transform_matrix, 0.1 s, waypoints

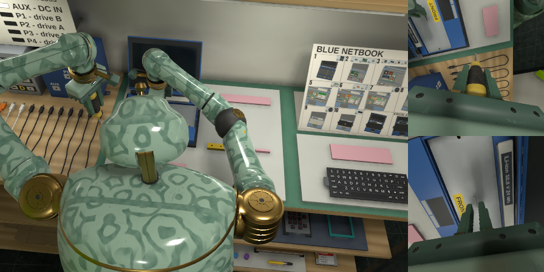R 561 68 898, 0 2 -100, 100 0 0, 12. L 417 222 1052, 1 0 -100, -90 43 -1, 29. Base. Camera -246 -124 1842, 60 3 -80, 8 -100 3
right matrix: -0.002 1.000 -0.002 0.561 1.000 0.002 0.017 0.068 0.017 -0.002 -1.000 0.898; gripper: 0.012
left matrix: -0.426 -0.905 0.010 0.417 -0.905 0.426 -0.002 0.222 -0.002 -0.010 -1.000 1.052; gripper: 0.029
base: 0.000 0.000 0.000

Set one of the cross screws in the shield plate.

right matrix: 0.068 0.998 -0.001 0.555 0.998 -0.068 0.017 0.050 0.017 -0.002 -1.000 0.917
left matrix: -0.426 -0.905 0.010 0.417 -0.905 0.426 -0.002 0.221 -0.003 -0.010 -1.000 1.053; gripper: 0.000
base: 0.000 0.000 -0.001
